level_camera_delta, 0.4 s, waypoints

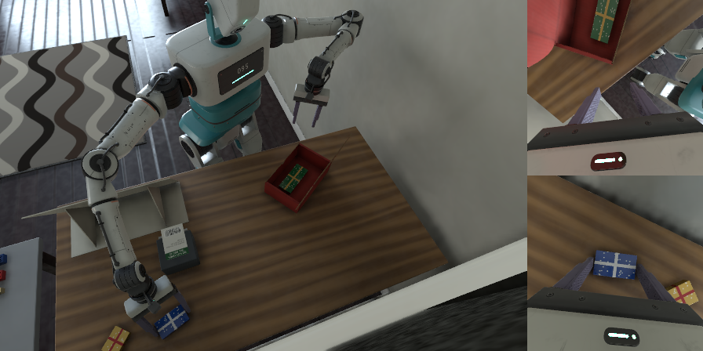R -261 1022 86, 25 91 -32, -80 0 -60, 102. L 198 890 816, -5 100 -5, -98 -4 18, 70. Base. Camera 1042, 3 85 52, 100 -3 0

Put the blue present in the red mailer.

R500500500500500500492 B500500500
